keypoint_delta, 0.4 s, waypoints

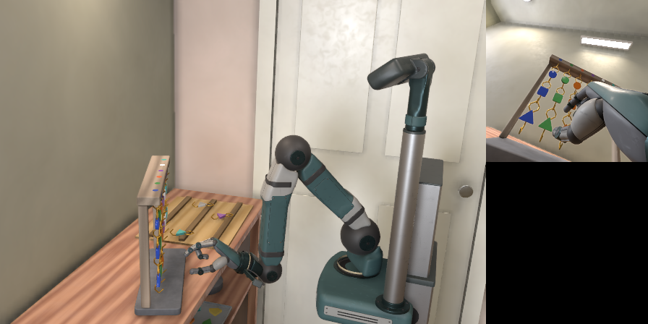R -122 706 1334, -90 26 -34, -33 -93 14, 21, tips 15 22 125, 15 73 126, 6 43 74. Base. Camera 798, 1 30 96, 100 -3 0

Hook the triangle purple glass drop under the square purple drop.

R465470604527568573504569575t500499500i500501500m500500500
